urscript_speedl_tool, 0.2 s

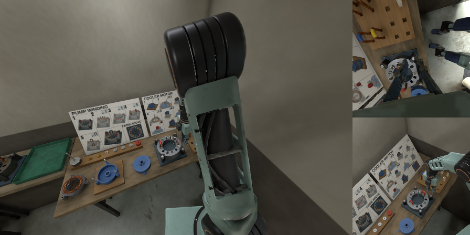R 49 581 431, 0 100 0, 38 1 -92, 24. Base. Camera 695, 0 67 74, 100 0 0

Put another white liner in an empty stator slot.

speedl(in_tool([0.295, 0.016, 0.001, 0.00, 0.00, 0.00]), a=5)
rq_move(211)
set_base([0.000, 0.000, 0.00])
